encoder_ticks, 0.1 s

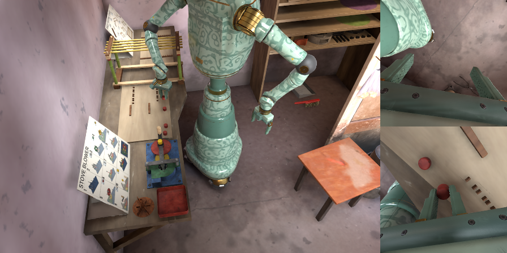R joints 41 35 -90 96 65 -80 -115, 312 -157 872, 2 1 -100, 48 -88 0, 23. L joints -44 54 -38 98 6 -34 70, -22 360 797, 6 -4 -100, 8 100 -4, 110. Torso joints 536. Base. Camera 952 1034 2020, -39 -56 -73, -79 61 -4
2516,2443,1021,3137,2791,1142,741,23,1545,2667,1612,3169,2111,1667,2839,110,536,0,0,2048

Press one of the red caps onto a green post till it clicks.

2551,2479,1027,3273,2840,1012,907,0,1546,2667,1612,3168,2112,1667,2839,110,536,0,0,2048
